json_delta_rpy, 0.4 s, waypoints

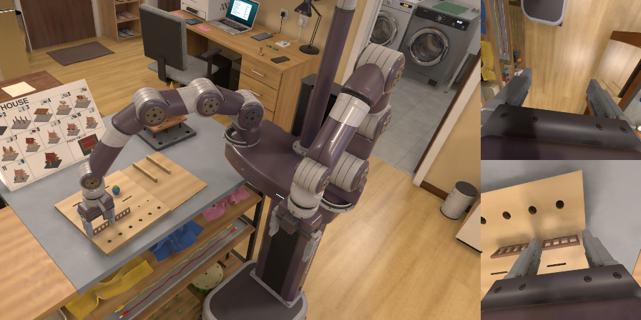R 524 -356 38, 0 1 -100, 100 7 0, 70. L 303 204 298, 0 0 -100, 0 100 0, 94. Base. Camera 867 450 1013, -62 -48 -63, -68 73 11

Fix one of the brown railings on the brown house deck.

{"right": {"position": {"x": 0.0, "y": 0.3, "z": -1.3}, "rotation": {"roll": -0.6, "pitch": -0.1, "yaw": 0.1}}, "left": {"position": {"x": -0.1, "y": -0.1, "z": 0.0}, "rotation": {"roll": 0.2, "pitch": 0.2, "yaw": 0.0}}, "base": {"forward": -0.2, "left": 0.0, "turn_left": 0.0}}
